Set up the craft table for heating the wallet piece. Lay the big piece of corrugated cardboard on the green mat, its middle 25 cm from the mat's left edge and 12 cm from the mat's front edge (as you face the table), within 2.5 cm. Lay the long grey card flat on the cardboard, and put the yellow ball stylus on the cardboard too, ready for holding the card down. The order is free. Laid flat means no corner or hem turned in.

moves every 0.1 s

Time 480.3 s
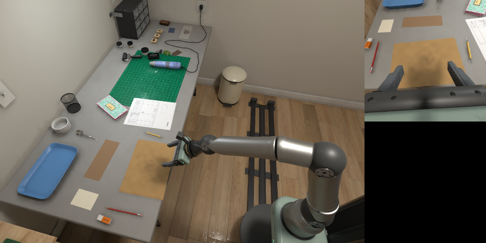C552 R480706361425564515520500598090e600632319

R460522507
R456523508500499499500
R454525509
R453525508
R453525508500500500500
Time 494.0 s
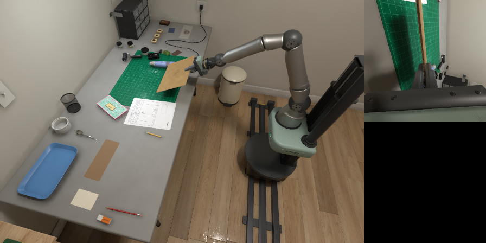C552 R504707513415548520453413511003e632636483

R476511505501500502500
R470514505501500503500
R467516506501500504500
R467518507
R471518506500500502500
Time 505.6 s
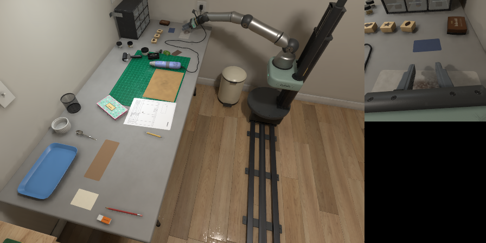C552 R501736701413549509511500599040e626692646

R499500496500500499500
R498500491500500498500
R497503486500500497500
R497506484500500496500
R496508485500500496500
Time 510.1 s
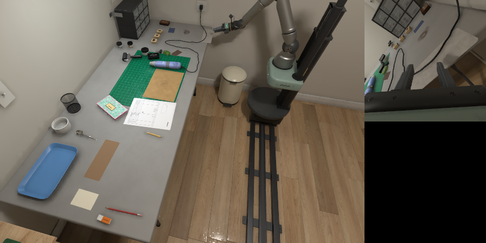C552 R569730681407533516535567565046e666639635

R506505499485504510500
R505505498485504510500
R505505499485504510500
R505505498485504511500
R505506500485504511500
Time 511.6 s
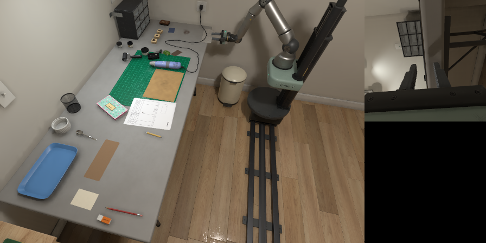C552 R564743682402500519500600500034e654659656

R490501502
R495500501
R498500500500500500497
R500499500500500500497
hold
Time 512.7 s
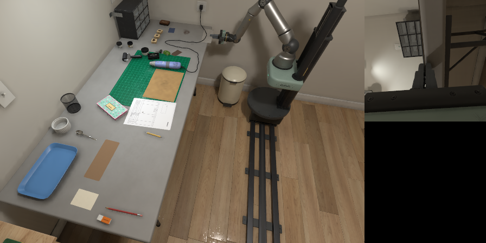C552 R562743682402500519500600500002e653660656

R502500500
R506500499
R513500498
R520501496
R523498494
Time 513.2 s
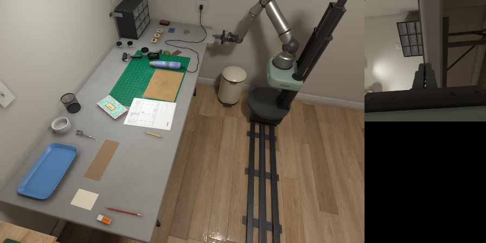C552 R569743681402500519500600500002e655658656

R524492492500500498500
R519484491499500496500
R511477489498500493500
R498473489498500491500
R484471490498500490500
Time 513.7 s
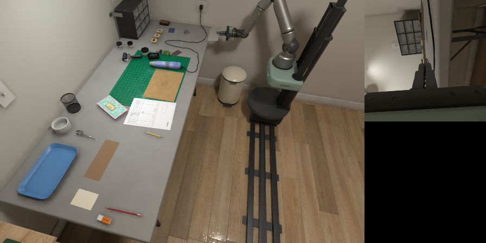C552 R575733676402510519510599498002e665645647

R471475493498500490500
R462480494498501490500
R457484497498501490500
R454486497498501491500
R454487498498501491500
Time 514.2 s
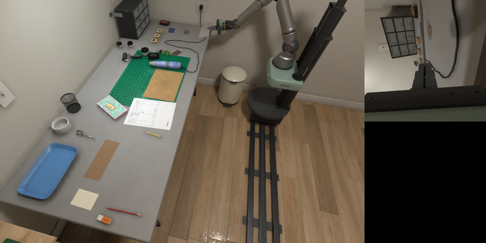C552 R554723673406528519528596494002e665640637

R453487498498501491500
R454485498498501491500
R454487498498501491500e479512497
R454487497498500491500e478516502
R453487497499501491500
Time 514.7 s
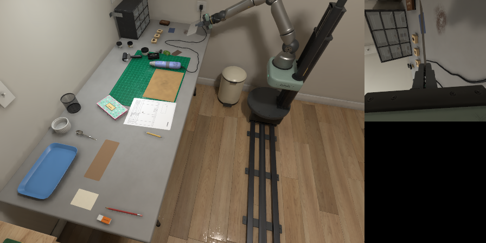C552 R528715671413545518544589490002e655646636

R457487500499502492500
R462488499498501493500e480530523
R471490500498500495500e481526514
R481494499499500497500e486518506
R490497500500500498500
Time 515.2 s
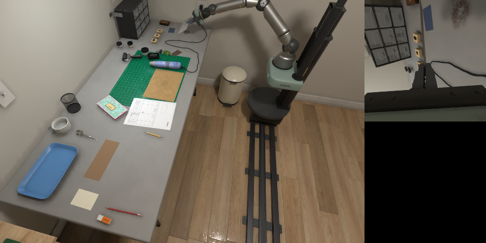C552 R509710671419556519554583487002e645660646

hold
hold
R500500500
hold
B500502500
B500507500
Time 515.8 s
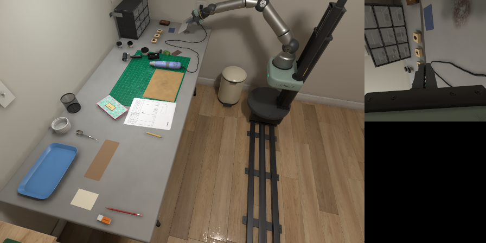C552 R509709670419556519555583487002e644661645

B500514500
B500521500
B500528500
B500535500
B500541500
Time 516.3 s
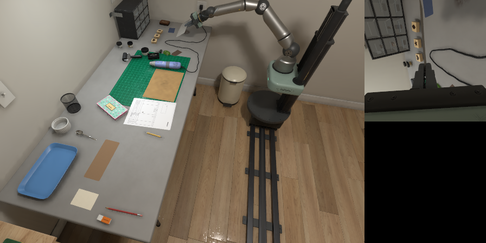C552 R506709658419556519555583487002e641661633

B501546500
B501551501
B499556501
B500561500
B501564500
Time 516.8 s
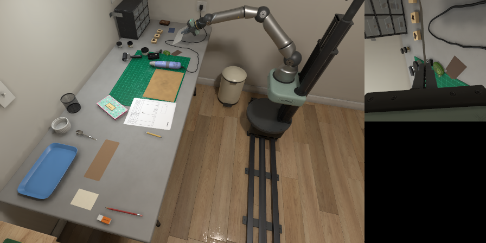C552 R499709630419556519555583488002e634661605

B500566500
B500569500
B500570500
B500571500
B500571501
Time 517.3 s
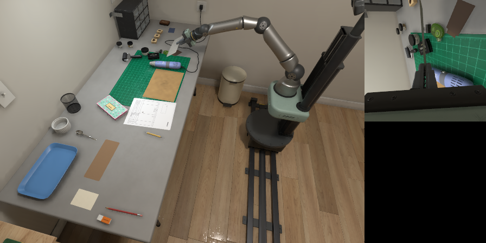C552 R489709589419556519555583488002e626661568

B500571501
B501569500
B501567500
B500563500
B500560500
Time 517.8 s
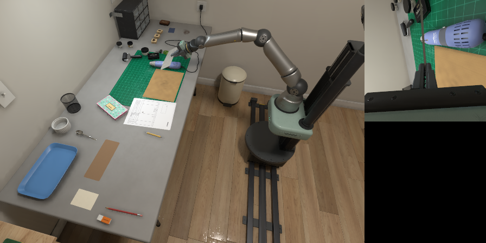C552 R481709552419556519555583488002e617661531

B500556500
B500551500
B500546500
B500540501
R500500500 B501534501
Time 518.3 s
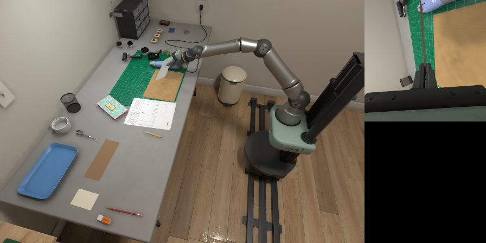C552 R475709527419556518555583488002e611661504

B501527500
B500521500
B499514500
B500506500
hold
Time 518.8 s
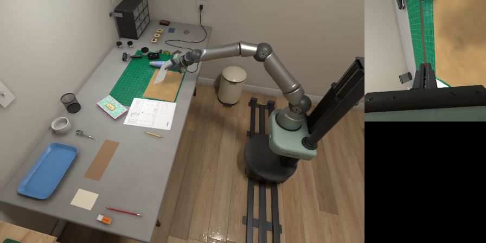C552 R473709519419556518555583488002e608661494

hold
hold
hold
hold
R498504501
R495510502
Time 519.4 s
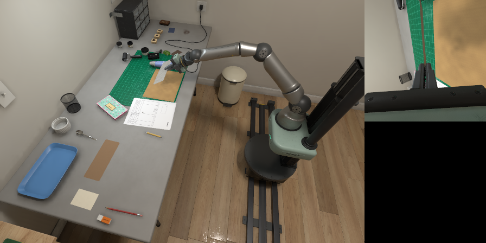C552 R473710519419556518555583488002e608661495

R490518503
R486523503
R484530504
R485532505500501500500
R487529504
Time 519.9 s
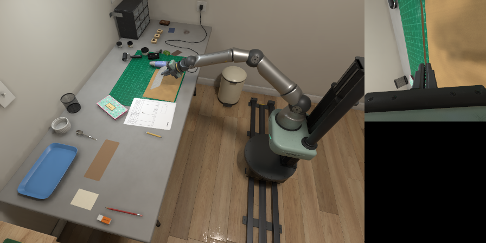C552 R465724521420556519555583487002e600672496

R490523502500500500514
R494516502500500500506
R497511501500500499510
R501507500499500497500
R504506499499500495526
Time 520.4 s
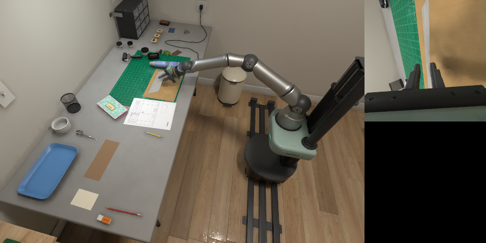C552 R462732522421558518557581487020e596679496

R506507499499500495500
R507508498499500495500
R507508499499500496500
R505505498
hold
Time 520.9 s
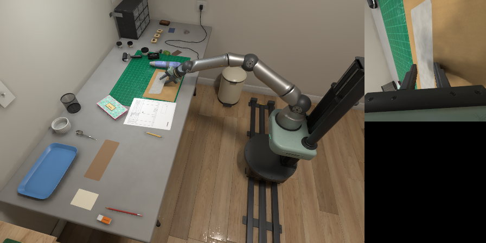C552 R466736521425564517562577485033e597679497

R501501500
hold
hold
R502500500
R504500499
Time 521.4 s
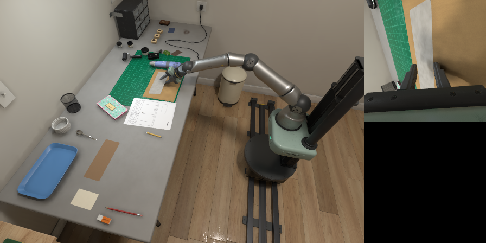C552 R466736521425564517563577485033e597678497

R508498498
R511496497
R514490495
R514486491502499499500
R512482483505496498500
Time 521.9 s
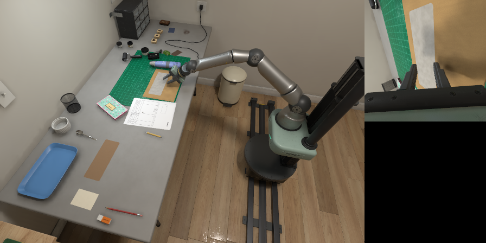C552 R472732519425564518563577487033e602669496

R508482474507494498500
R504484464510492497500
R502488458512490496500
R501489454513490496500
R501490454514489496500
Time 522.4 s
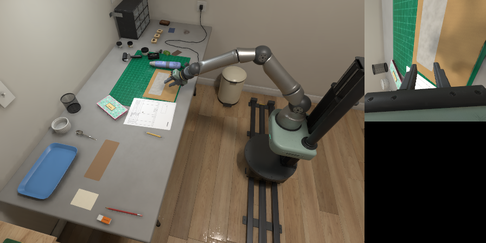C552 R475725502426565518567574509033e604658484

R500490452515489496500
R500490454514489496500
R500490452514489496500
R500491454514489496500
R498494453514489496500
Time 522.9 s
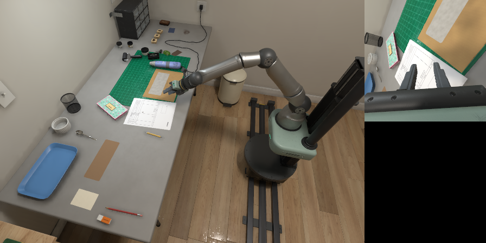C552 R475719473426564521566560545033e604653469

R496498455514489496500
R493503455514489496500
R491507456514490496500
R489511455514490496500
R488512456514489497500
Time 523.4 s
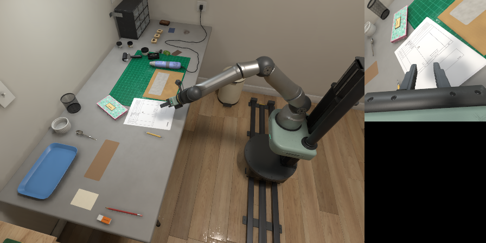C552 R472721448427564523557539572033e598658457

R488512457515489497500
R488511456515489496500
R488511455514490496500
R489511457514490496500
R490511461513490497500
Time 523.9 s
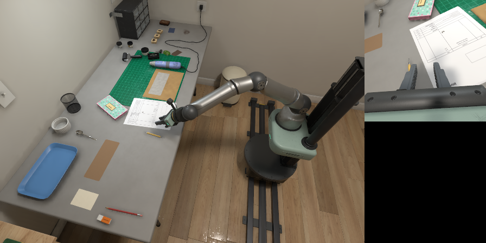C552 R465727424427563526543513590033e590670443

R491509467511492498500
R493506477507494498500
R496504485504496499500
R498501494
R499501497501500500500
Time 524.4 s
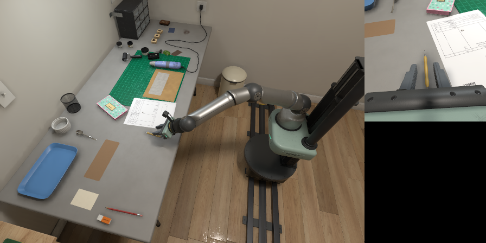C552 R462730412426562526534500594033e587679435

hold
hold
R499502501
R497505502
R495509502500499500500
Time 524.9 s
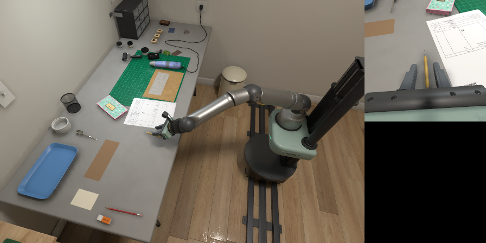C552 R462732413426562527534500594033e586681435

R493512502
R492515502
R493515502
R496512502
R498510501
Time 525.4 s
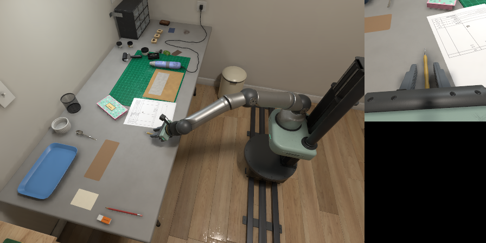C552 R458738414426562526533500594033e583687434

R499507500
R500504500
R500501500
hold
hold
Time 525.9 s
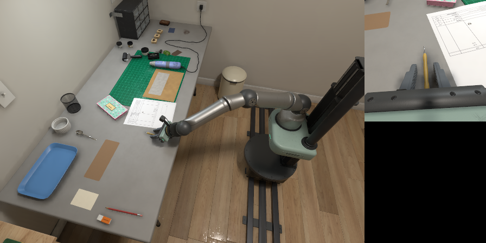C552 R458741414426562526533500594033e583688434

R500500500500500500467
hold
hold
hold
hold
R500498500
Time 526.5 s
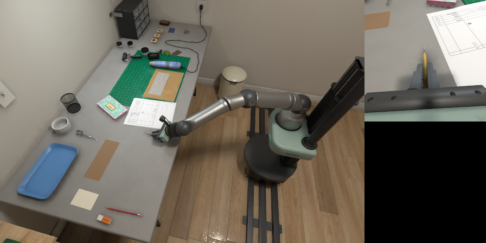C552 R458741414426562526533500594008e583688434

R500494501
R501488504500501500500
R502483507500503500500
R503480510500504500500
R503479512500505500500
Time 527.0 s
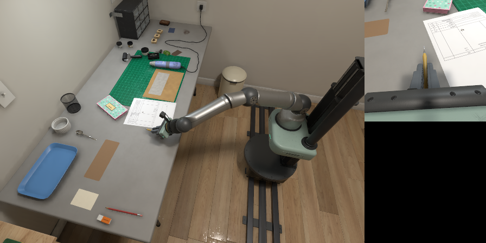C552 R459734417427562529536500593008e584685435

R502483511500505500500
R501489507500503500500
R501495503
R501498501
R500500500
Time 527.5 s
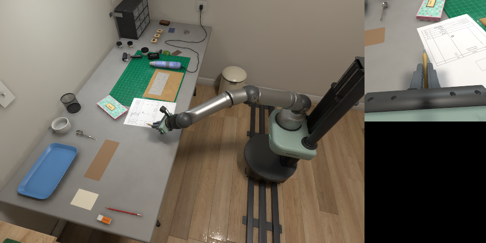C552 R459728420428562532541500591008e585683436

hold
R500500501
R501500506500502500500
R503500514500504500500
R506500526500507500500e503490506
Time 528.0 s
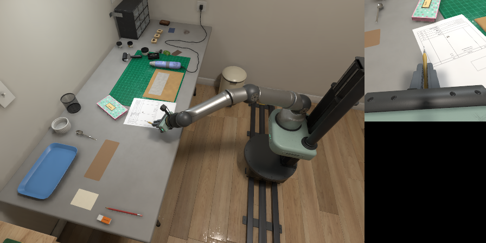C552 R460728425429561535545500589008e585682437

R509500538500511500500
R511501547500513500500
R512501554500515499500
R513500556500516499500
R513500556500516500500
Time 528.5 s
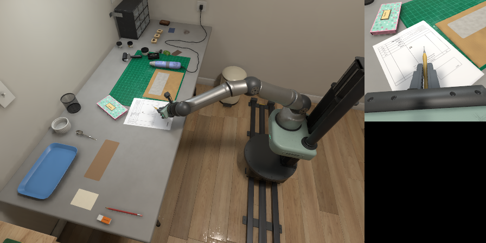C552 R466729452441562552567500575008e586677444

R513501556500515500500
R513501556500515500500
R514500555500516500500
R514500555500516500500
R513501554500515500500
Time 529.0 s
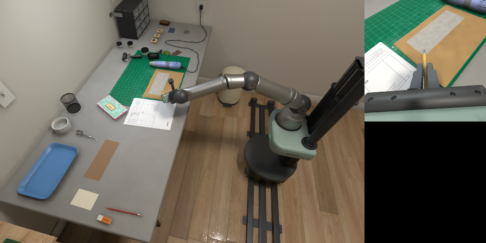C552 R473729483459562567585501552008e586676454

R513502553501514500500
R512506549501512499500
R510509543500510499500
R508514533500506500500
R506518523500503500500
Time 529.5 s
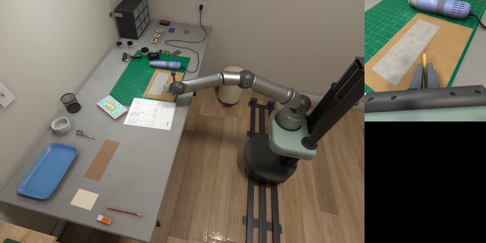C552 R479734506472562574593500536008e584681463

R504516514
R502513508
R501508504
R500506501
hold
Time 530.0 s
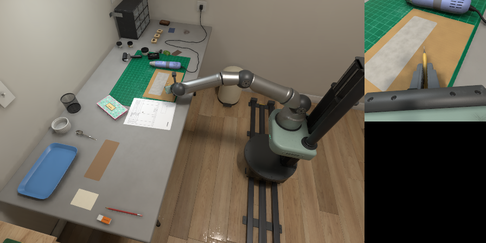C552 R480739509472562574594500535008e584683465

hold
hold
R500500500500500500514
hold
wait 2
R500498500
